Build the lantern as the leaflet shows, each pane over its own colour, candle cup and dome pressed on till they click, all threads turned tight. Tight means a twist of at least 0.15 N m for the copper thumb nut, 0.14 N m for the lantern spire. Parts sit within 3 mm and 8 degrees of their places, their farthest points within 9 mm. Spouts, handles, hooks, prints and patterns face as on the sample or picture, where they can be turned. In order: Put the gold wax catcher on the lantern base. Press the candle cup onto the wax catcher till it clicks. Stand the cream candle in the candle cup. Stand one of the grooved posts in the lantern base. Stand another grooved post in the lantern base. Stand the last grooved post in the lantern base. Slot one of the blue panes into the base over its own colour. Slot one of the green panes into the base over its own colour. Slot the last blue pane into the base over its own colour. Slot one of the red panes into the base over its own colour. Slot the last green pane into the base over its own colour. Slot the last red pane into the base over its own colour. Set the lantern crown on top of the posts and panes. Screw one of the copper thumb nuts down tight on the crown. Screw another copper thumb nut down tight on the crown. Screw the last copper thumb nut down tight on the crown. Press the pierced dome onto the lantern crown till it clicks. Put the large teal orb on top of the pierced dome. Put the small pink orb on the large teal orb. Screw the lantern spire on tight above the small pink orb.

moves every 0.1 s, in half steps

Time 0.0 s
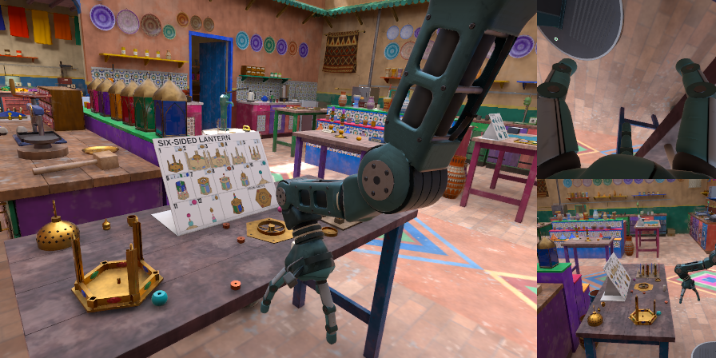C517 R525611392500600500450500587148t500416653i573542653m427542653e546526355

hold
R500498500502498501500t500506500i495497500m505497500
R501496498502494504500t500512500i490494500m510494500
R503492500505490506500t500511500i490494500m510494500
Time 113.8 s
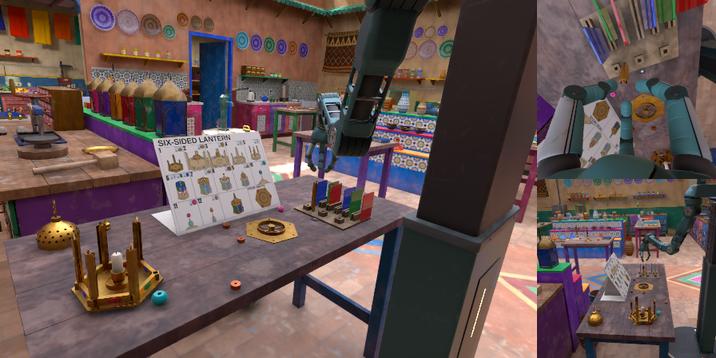C517 R550569533500600501487501401032t500476652i521512652m479512652e551529452

hold
hold
hold
hold
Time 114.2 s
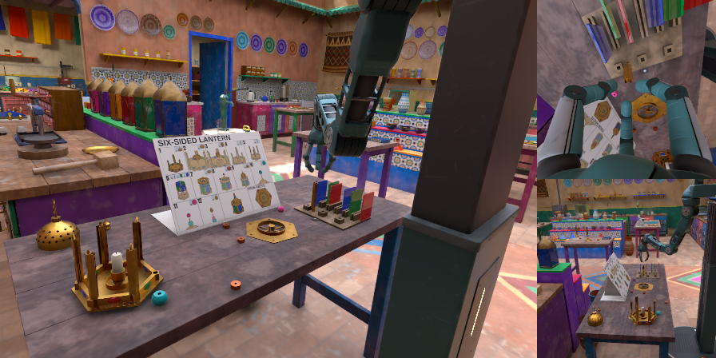C517 R549570534500600500487500401032t500476652i521512652m479512652e551529452

hold
R494492500
R489488502
R491496502
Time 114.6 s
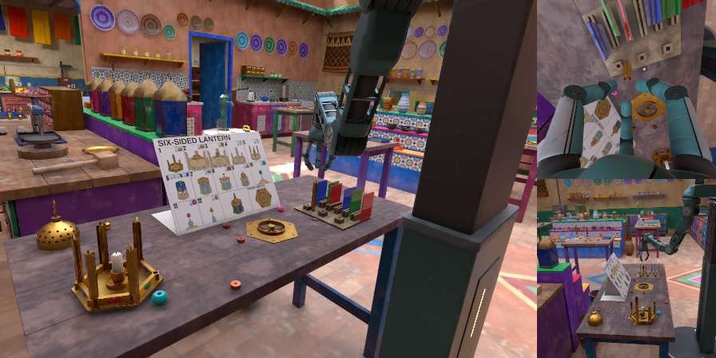C517 R547569534500600500487500401032t500476652i521512652m479512652e551529453

R499510499
R502512496
hold
hold
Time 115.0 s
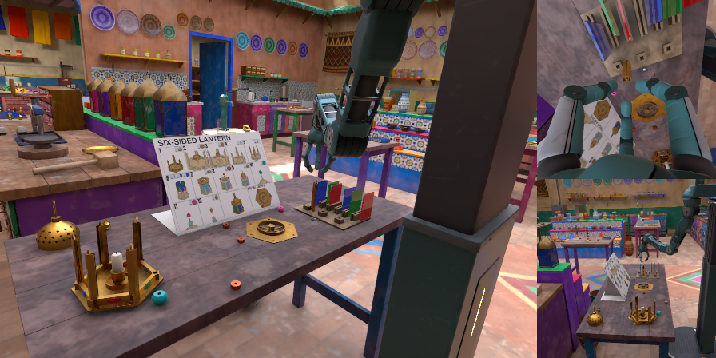C517 R548570533500600501487500401032t500476652i521512652m479512652e550529452

hold
hold
hold
R500498500
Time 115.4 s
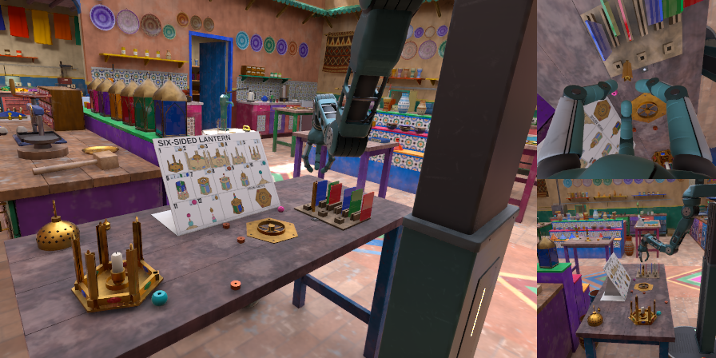C517 R547570533500600500487500401032t500476652i521512652m479512652e551529452

R499500501
hold
hold
hold
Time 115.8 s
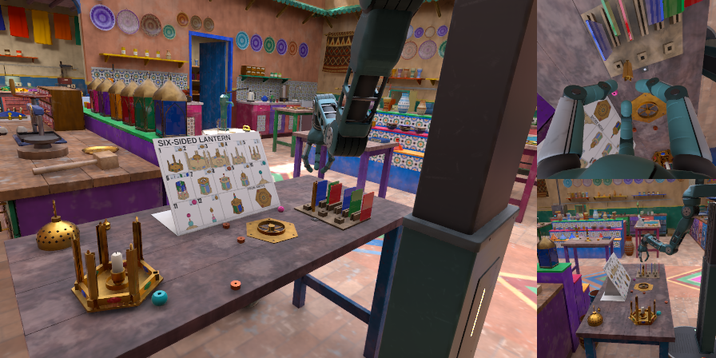C517 R547570534500600500487500401032t500476652i521512652m479512652e550529452

hold
R503510500499502499500
R506522500
R504536502500502500500
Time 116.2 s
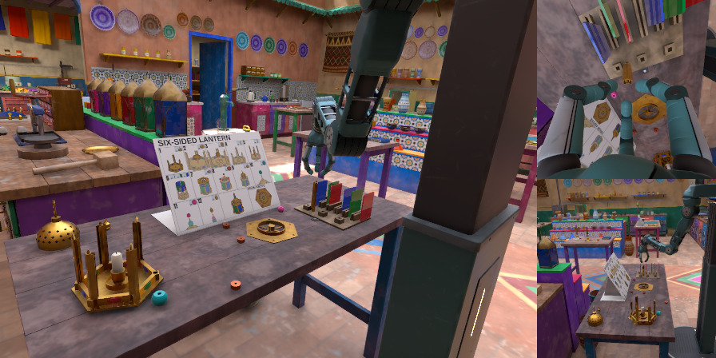C517 R548573534501600500486500401032t500476652i521512652m479512652e550529452

R503548500
R503552500
R501550499
R500546500
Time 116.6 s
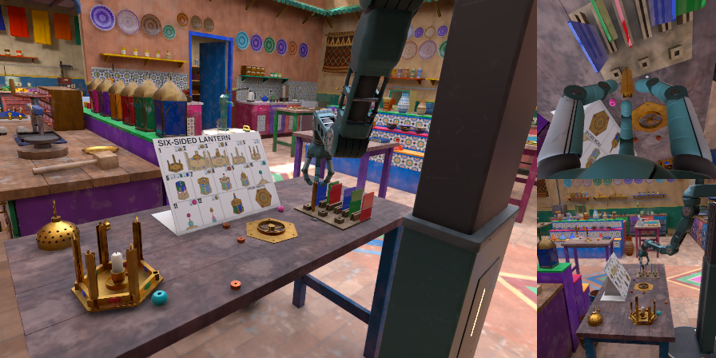C517 R548584534500600500486500401032t500476652i521512652m479512652e551530451

R500540500
R500530500
R500520500
R500510500
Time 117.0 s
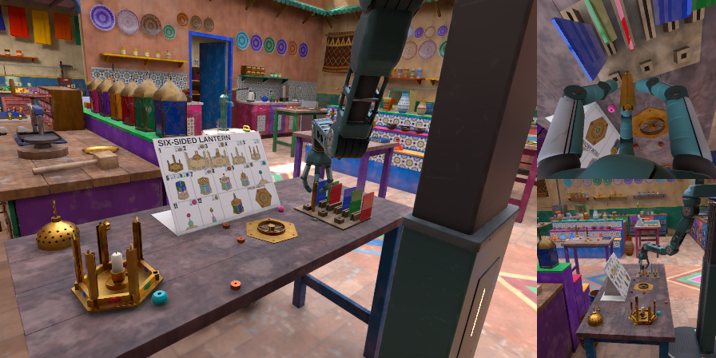C517 R548590534500600500486500401032t500476652i521512652m479512652e551530451

hold
hold
Rt500505500i496498500m504498500
hold
Rt500505500m504498500
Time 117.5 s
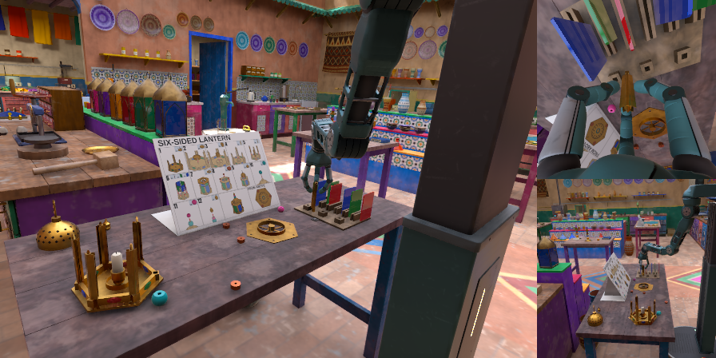C517 R548590534500600500486500401025t500480652i518511652m482511652e551530451

Rt500505500i496498500m504498500
Rt500505500i496498500m504498500
Rt500505500i496498500m504498500
Rt500505500i496498500m504498500
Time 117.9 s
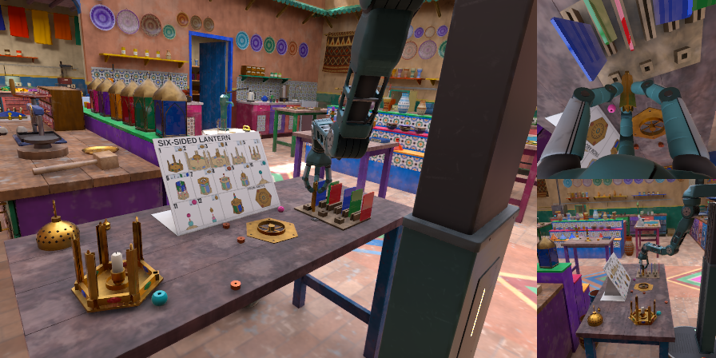C517 R548590534500600500486500401015t500486652i514508652m486508652e551530451

Rt500505500i496498500m504498500
Rt500505500i496498500m504498500
Rt500500499i496498500m501500500
Rt500505498i495497498m506496497
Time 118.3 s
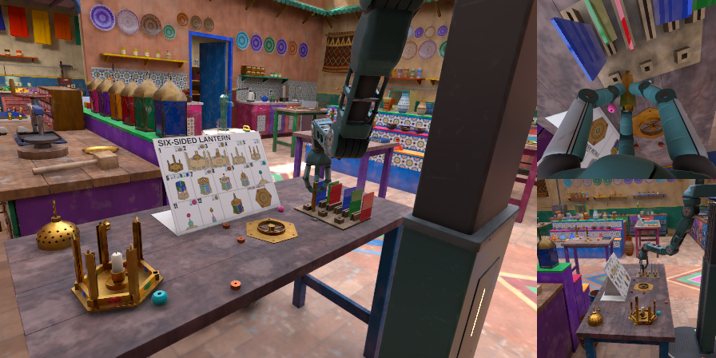C517 R548590534500600500486500401010t500488653i511507653m487508653e551530451

Rt500514492i484491489m518489488
Rt500523486i475485480m528484479
Rt500518490i480488485m523487484
Ri482489487
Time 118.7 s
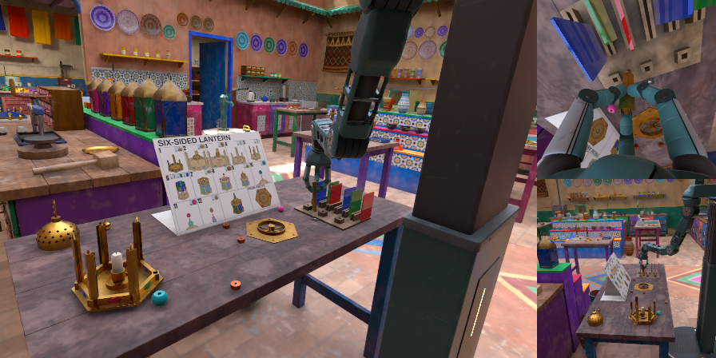C517 R548590534500600500486500401005t500491651i509505651m488507652e551530451

Rm524486483
Rt500517490i481489487
Ri480489486m525485482
Rt500518489i480489486m525485482
R500492500i479488485m526484480
R500480500t500519488m527484480
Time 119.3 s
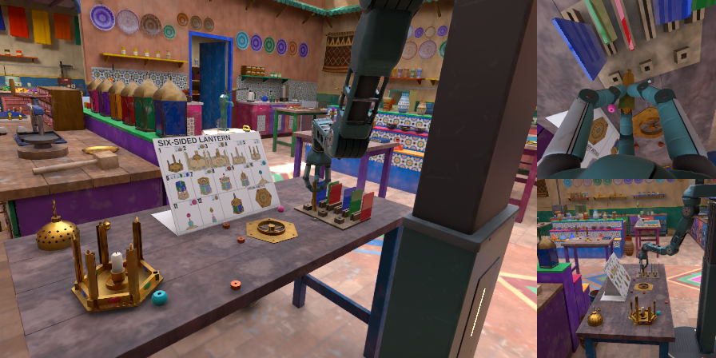C517 R548589534500600500486500401005t500491652i508505651m488507652e551530451

R497468497i478488484m527483479
R493456493t500520488i478488484m528483479
R477460475t500522486i475486481m530482476
R453476448499500501500m531481475
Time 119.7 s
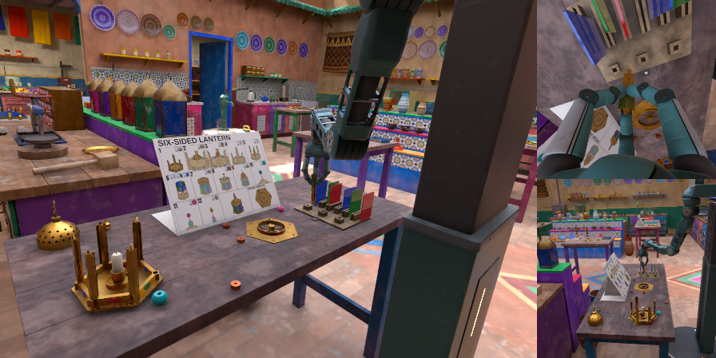C517 R545581530500600500486500401004t500492651i508505650m488507652e550531449

R433492426i475486481m531481475
R425496417i475487481m531481475
R423498416
R425498417
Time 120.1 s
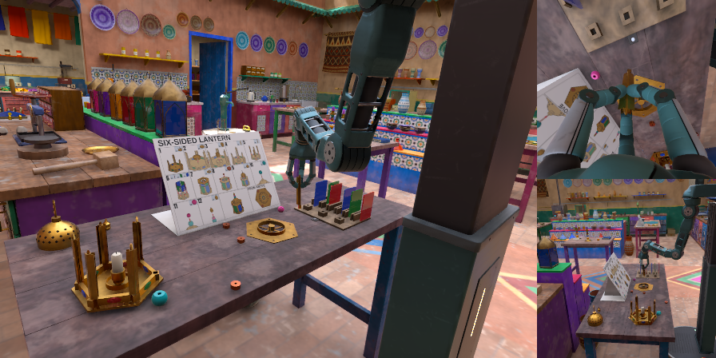C517 R529581513500600500486500401004t500492651i508505650m488507652e547535436

R426498419500500503500t499522485i475487481m531481474
R426496419t499522485i475487481m531481474
R426496419499498501500t499522485i475487481m530481474
R423496419t499522486i475487481m530481475
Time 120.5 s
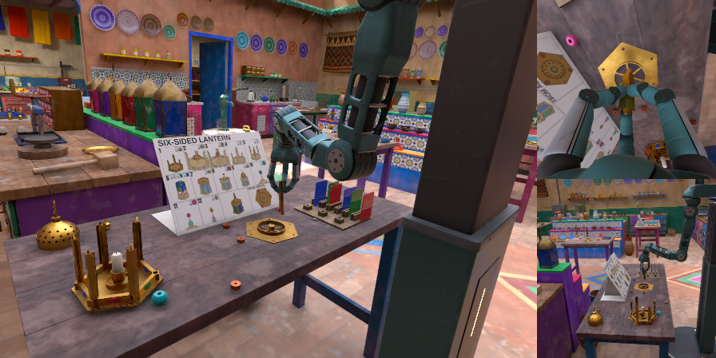C517 R513580496499600501486501401004t500492651i508505650m488507652e547537425

R423498419t499522486i475487481m530481475
R425498417499500501500t499522486i475488481m530481475
R426496419t499522486i475488481m530481475
R426496419t499522486i475488482m530481475
